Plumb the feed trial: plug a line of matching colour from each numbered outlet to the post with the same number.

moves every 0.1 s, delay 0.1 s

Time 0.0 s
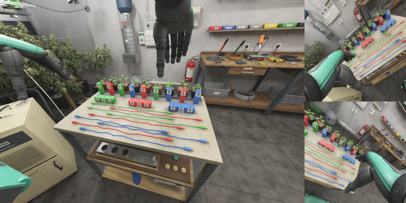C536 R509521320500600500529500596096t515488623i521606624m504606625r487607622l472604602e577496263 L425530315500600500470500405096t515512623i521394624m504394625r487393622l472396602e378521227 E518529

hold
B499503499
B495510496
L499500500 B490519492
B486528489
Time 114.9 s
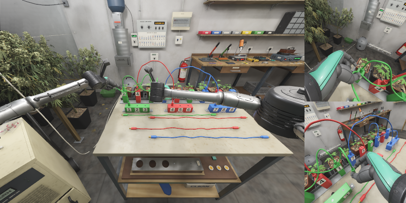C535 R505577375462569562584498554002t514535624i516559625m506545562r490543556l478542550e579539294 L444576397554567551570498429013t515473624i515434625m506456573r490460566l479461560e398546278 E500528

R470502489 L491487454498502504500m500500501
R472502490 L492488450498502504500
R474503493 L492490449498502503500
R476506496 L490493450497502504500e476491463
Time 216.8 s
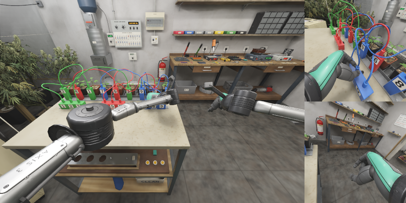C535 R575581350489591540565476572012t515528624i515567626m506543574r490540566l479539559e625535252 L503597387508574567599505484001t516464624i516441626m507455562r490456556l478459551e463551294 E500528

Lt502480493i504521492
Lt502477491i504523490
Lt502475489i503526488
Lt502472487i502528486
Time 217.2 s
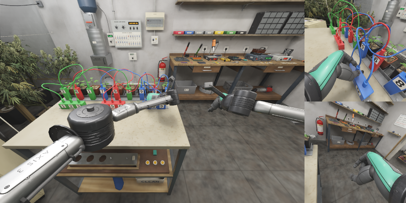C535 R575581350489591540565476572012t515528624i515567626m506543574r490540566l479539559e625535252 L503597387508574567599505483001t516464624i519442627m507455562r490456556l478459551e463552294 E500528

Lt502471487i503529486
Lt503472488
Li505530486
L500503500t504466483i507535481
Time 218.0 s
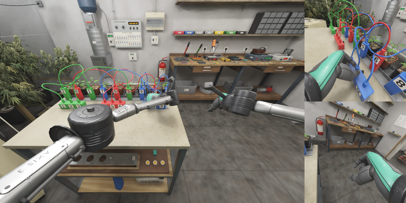C535 R575581351489591540565476572012t515528624i515567626m506543574r490540566l479539559e625535253 L503598387508574567599505484000t516463624i516441626m507455562r490456556l478459551e464552294 E500528

L502513501
L503513501
L502512501i509540477e504509497
Le502507498
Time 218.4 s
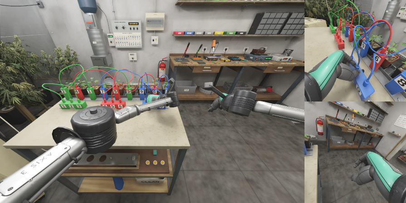C535 R575581351489591540565475572012t515528624i515567626m506543574r490540566l479539559e625535253 L503600388507574567599505484000t518462624i516441626m507455562r490456556l478459551e465553293 E500528

hold
Lt502465481
L502509501
L503510501
L504510500
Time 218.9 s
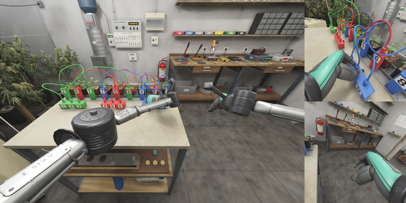C535 R575581351489591540565475572012t515528624i515567626m506543574r490540566l479539559e625535253 L503600388507573568599505484000t518462624i516441626m507455562r490456556l478459551e465554293 E500528

L505511500
hold
L502511500
L500510500
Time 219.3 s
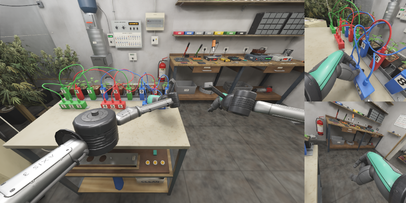C535 R575581351489591540565475572012t515528624i515567626m506543574r490540566l479539559e625535253 L504600387507573568599506484000t518461623i515439627m507455562r490456556l478459551e466554293 E500528

L501510501
L502510501
L503510501
hold
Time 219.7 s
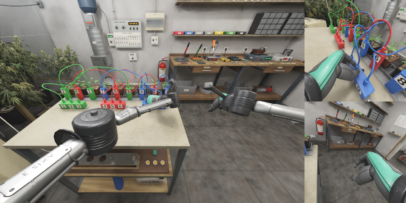C535 R575581351489591540565475572012t515528624i515567626m506543574r490540566l479539559e625535253 L503600387507573568599506484000t518461623i515440627m507455562r490456556l478459551e465555293 E500528

hold
L504511500
hold
L503511500
L501511500
hold
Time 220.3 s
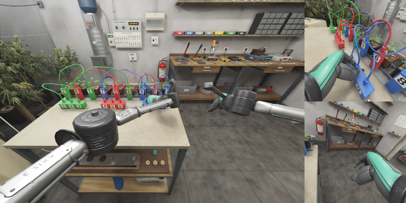C535 R575581351489591540565475572012t515528624i515567626m506543574r490540566l479539559e625535253 L504601387507573568599506484000t518460623i515439627m507455562r490456556l478459551e466555293 E500528

L502510501
L501504501
L500499500
L499498500
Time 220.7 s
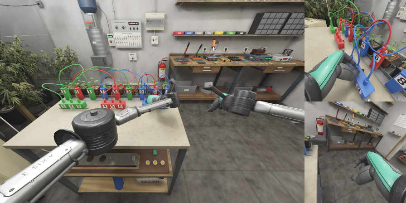C535 R575581351489591540565475572012t515528624i515567626m506543574r490540566l479539559e625535253 L503600387507574567599505484000t518461623i515439627m507455562r490456556l478459551e465555293 E500528

L500498500
L500498500
Lt502472486i507536482l500499500
Lt501479491i505528488m500500499
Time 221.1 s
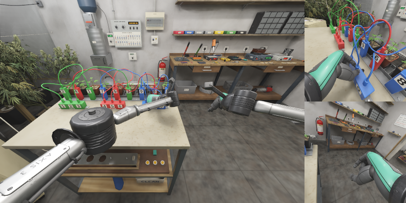C535 R575581350489591540565476572012t515528624i515567626m506543574r490540566l479539559e625535252 L503600387507574566599505484000t517461623i515439627m507455562r490456556l478459551e464554293 E500528

Lt502475489i506532486
Lt502479491i505526489m499500500
Lt501492497i501509497m500500501
L500500500t500500499i500499500
Lt500501500i500499500
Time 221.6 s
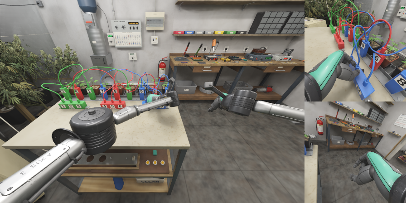C535 R575581350489591540565476572012t515528624i515567626m506543574r490540566l479539559e625535252 L503600387508574566599505484000t517462624i515439627m506455562r490456556l478458551e464554293 E500528

Lt500501500i500499500
Lt500502500i500498500
L499499499t500505500i499495499m500501501r500501501l500501501
L499494493t499508500m500499504r500502503l500501503
L498486486i500498499m499500505r500502507l501502505
